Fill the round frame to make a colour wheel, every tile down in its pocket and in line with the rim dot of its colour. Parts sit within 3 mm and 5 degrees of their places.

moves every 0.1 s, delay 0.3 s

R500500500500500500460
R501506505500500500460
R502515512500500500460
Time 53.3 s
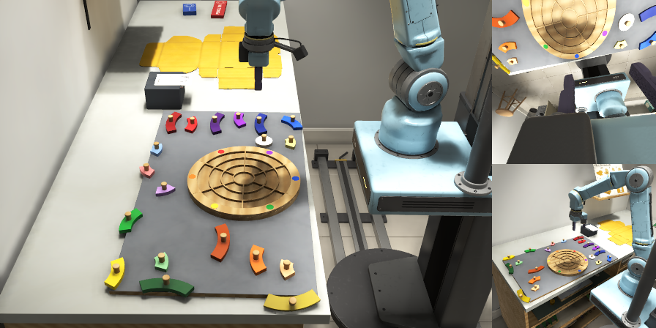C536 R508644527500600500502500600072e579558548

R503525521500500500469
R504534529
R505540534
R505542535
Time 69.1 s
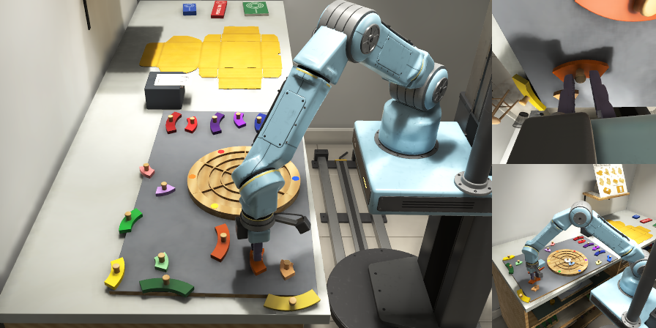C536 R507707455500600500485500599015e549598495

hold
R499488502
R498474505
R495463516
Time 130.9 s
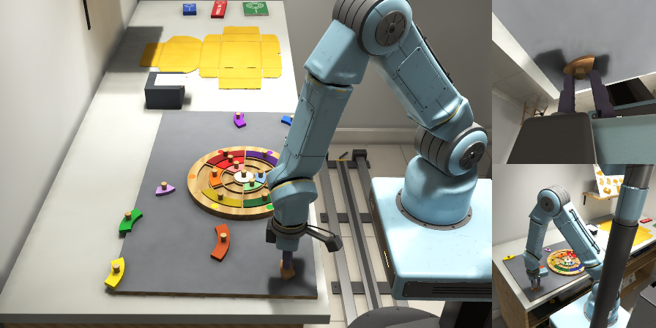C536 R522706448500600500520500598021e549578458

hold
hold
R500488501
R499475504
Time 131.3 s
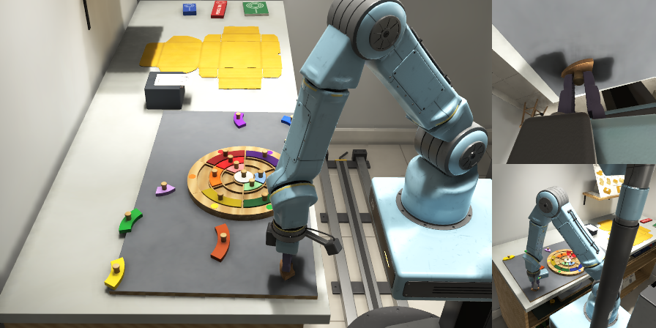C536 R522707449500600500520500598013e549578458

R494465515500501500500
R488464527
R482475540500502500500
R478487549500503500500
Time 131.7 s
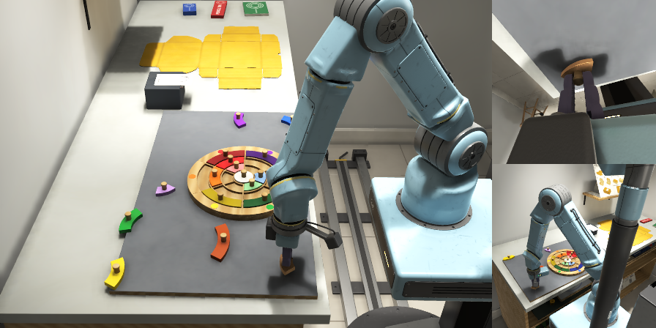C536 R522699450500600500520500598012e555572463

R476496552500503500500
R476499554500503500500
R477500553500503500500
R476500555
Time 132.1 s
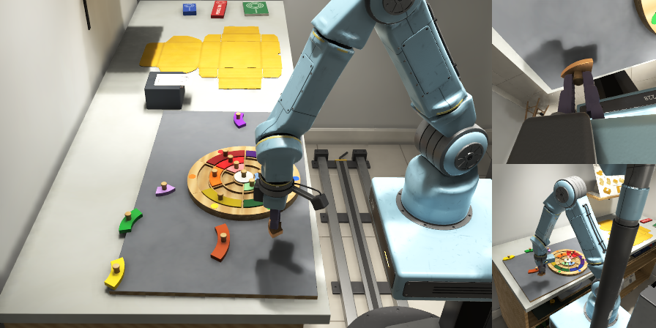C536 R513690469500600500523500597012e555569477

R476500555501502501500
R476500554501503501500
R476500552500504500500
R477502552500503500500
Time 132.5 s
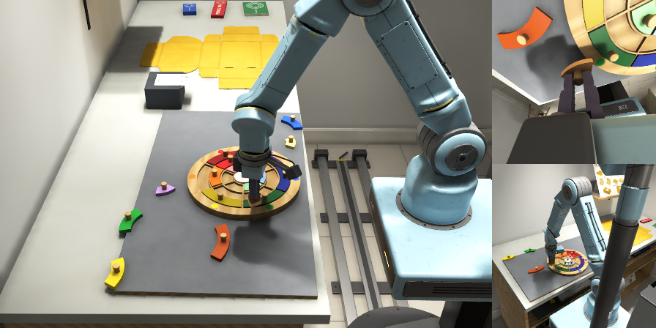C536 R503690492500600500527500596012e549572490

R479508548500502500500
R482514539500502500500
R489519523
R496519508
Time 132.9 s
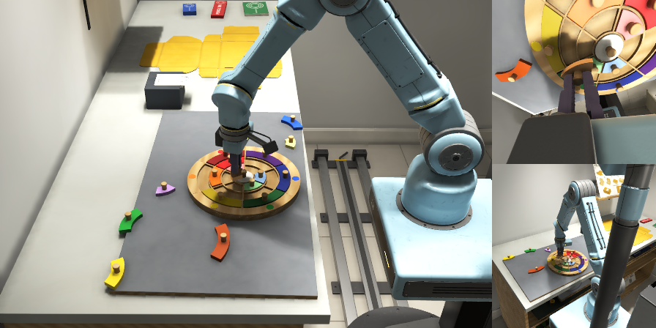C536 R493691516500600500531500595012e543578502

R500512500
hold
hold
R500500500
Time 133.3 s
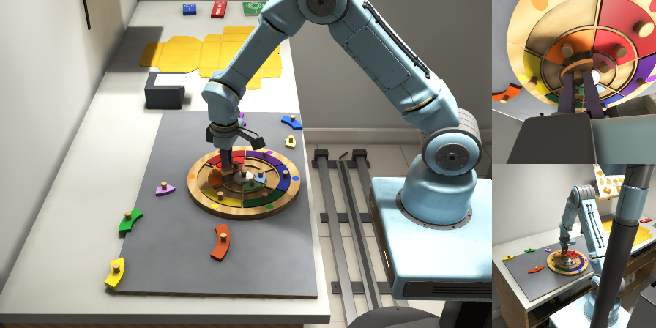C536 R489698524500600500532500595012e538583506

R500501500
R500504500501501500500
R501508500
R501510500
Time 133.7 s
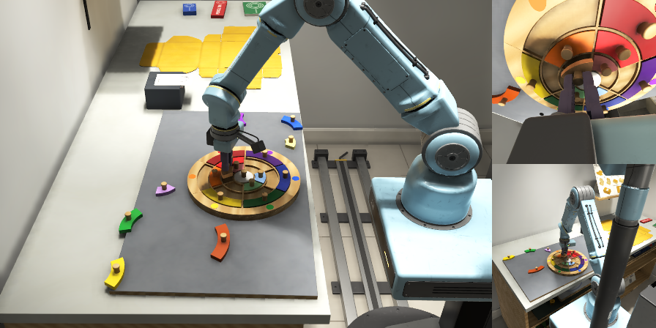C536 R489699524500600500532500595012e538584506

R500509500
R500507499
R500505500
R500504500
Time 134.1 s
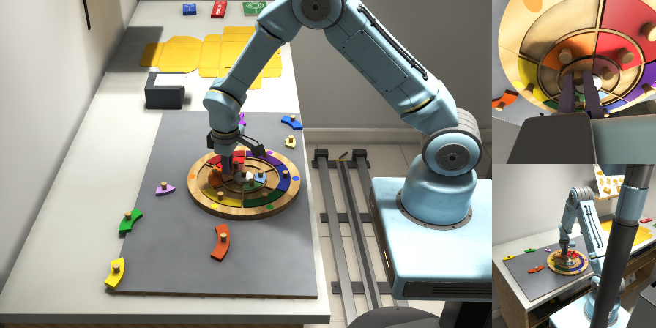C536 R490702524500600501533499594012e536586506

hold
hold
hold
R500500500500500500510
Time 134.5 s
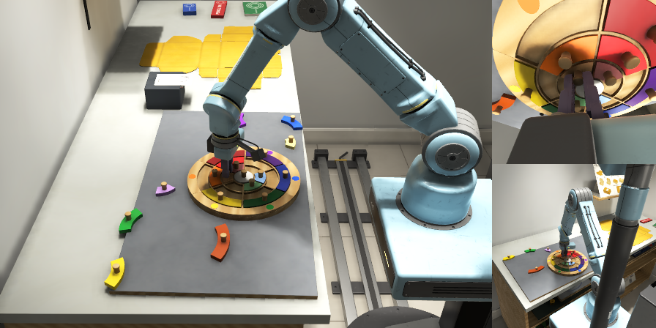C536 R490704524500600501533499594012e535586507

R500500500500500500509
hold
hold
hold
R500500499
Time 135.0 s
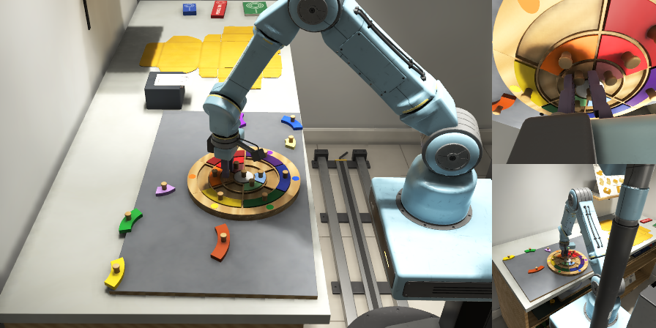C536 R490704524500600501533499594021e535586507

R499498498
R499487498
R498476497500499500500
R491476485500494500500
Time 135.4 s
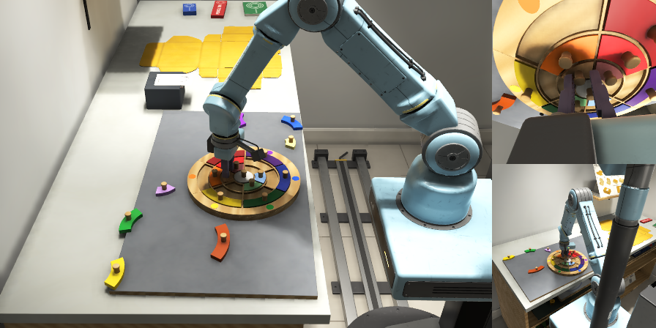C536 R490704523500600501533499594021e535586506

R480482470500489500500
R470489457500485500500
R467496452500482500500
R464500447500480500500
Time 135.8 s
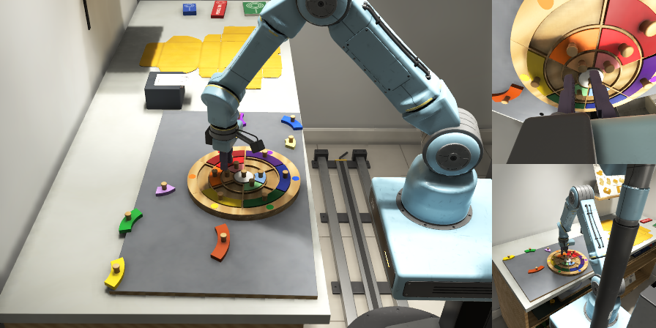C536 R487695519500600501527499596021e538582501

R465500447500480500500
R464500446500480500500
R464500449500481500500
R464500447499480500500
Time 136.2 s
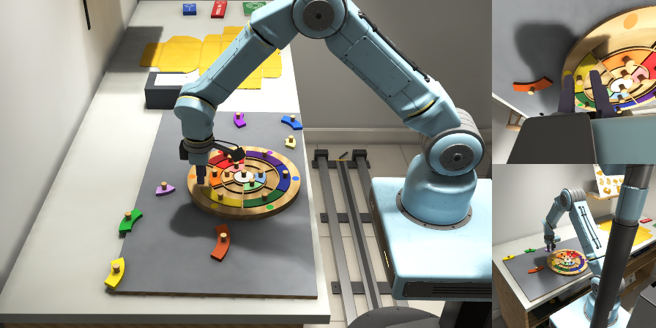C536 R472693497500600501500499600021e532588491

R464500447499480500500
R465500448500481501500
R465501448500481501500
R469503454500483500500
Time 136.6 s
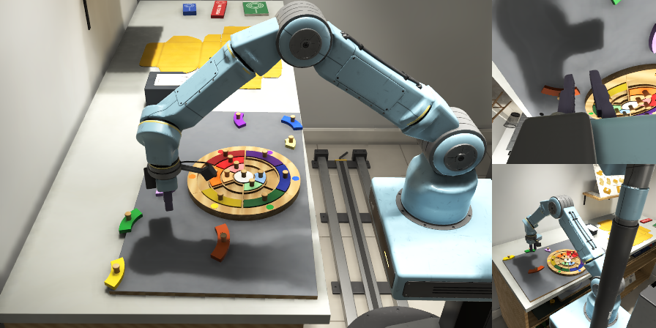C536 R456693474501600500470500595021e523600482

R473506462499485500500
R480511471499489501500
R487516482500493501500
R494514491
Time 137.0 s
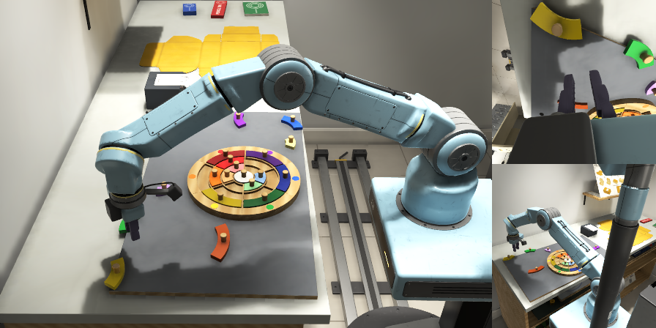C536 R441694453500600501445500584021e515618471

hold
hold
R499499501
hold
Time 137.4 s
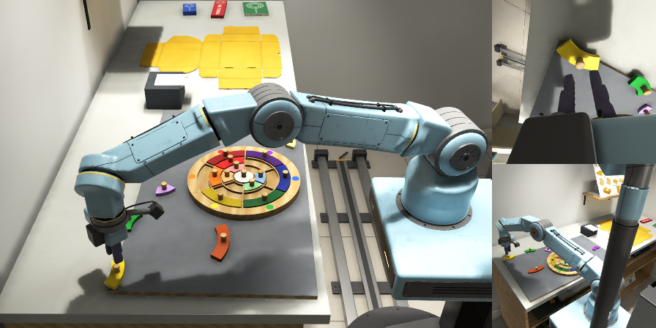C536 R437700446500600500438500578021e513627467

hold
R500506500
R500516501
R500520501
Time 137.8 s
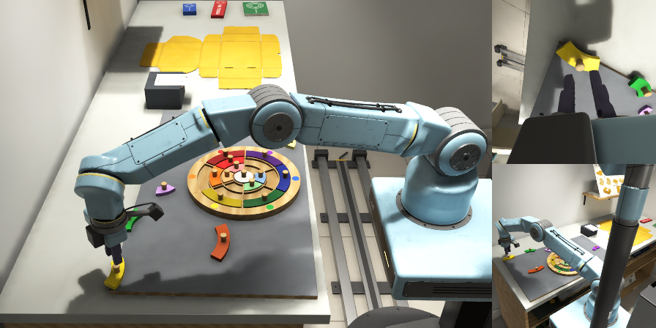C536 R436699446500600500438500578021e513627467

R500517501500500500479
R500510501
R499504502
hold
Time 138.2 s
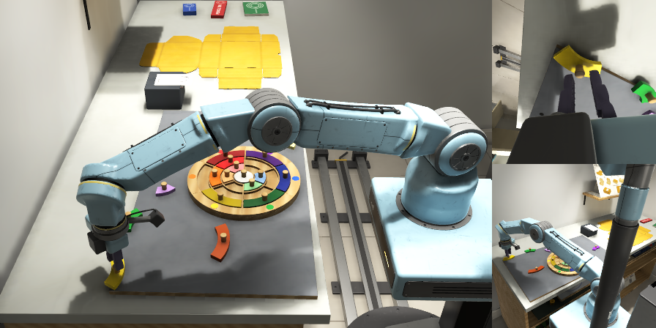C536 R436706447500600500438500578021e512630467

R499501501
hold
hold
R500489501
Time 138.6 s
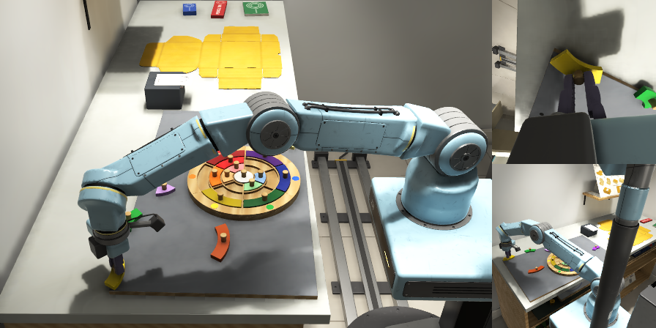C536 R436707447500600500438500578013e511631468

R502475503500502500500
R510463511500510500500
R518462521500520499500
R525471530499529499500
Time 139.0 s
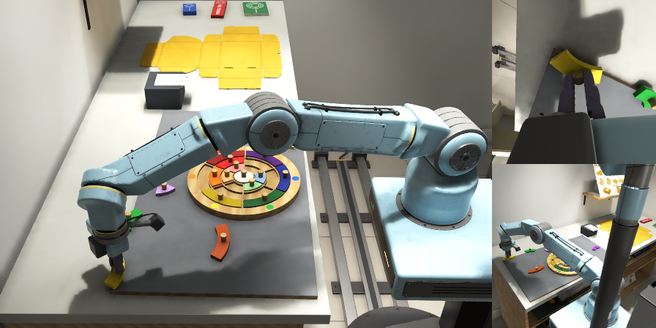C536 R436704447500600500438500579013e512627468

R530486534499533500500
R533495538500537500500
R536498542500541499500
R538500545500543499500
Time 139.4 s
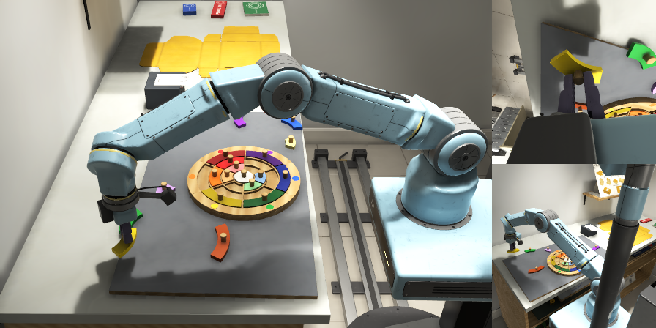C536 R445691458500600499468500595013e520606475

R538500545500543499500
R537500543500543499500
R537500544499543499500
R537500544499542499500
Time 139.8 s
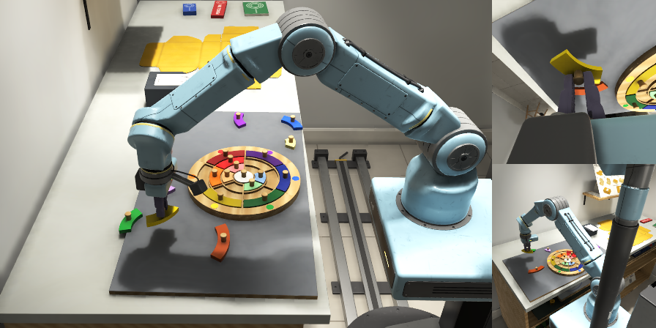C536 R461690476499600499530501595013e530590480

R538501545500543499500
R535505542500541499500
R530511536500535499500
R521517525500524499500
